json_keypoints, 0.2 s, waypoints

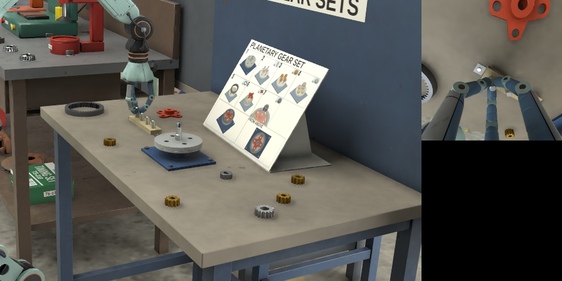R 461 -186 41, 0 0 -100, -27 -96 0, 7, tips 0 -10 146, 10 7 146, -11 6 146. Base. Camera -891 -1692 619, 71 63 -32, 67 -74 5
{"arm": {"points": [460.9, -185.8, 161.1, 464.2, -173.1, 41.0, 456.9, -199.1, 41.1], "thumb": [0.0, -9.8, 146.2], "index": [10.5, 6.5, 146.1], "middle": [-10.7, 6.3, 146.2]}, "base": [0.0, 0.0, 0.000]}

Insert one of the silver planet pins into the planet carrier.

{"arm": {"points": [459.1, -189.4, 196.3, 461.4, -180.0, 76.3, 456.1, -199.3, 76.4], "thumb": [0.0, -1.6, 141.9], "index": [0.3, 0.6, 140.5], "middle": [-0.3, 0.7, 140.5]}}
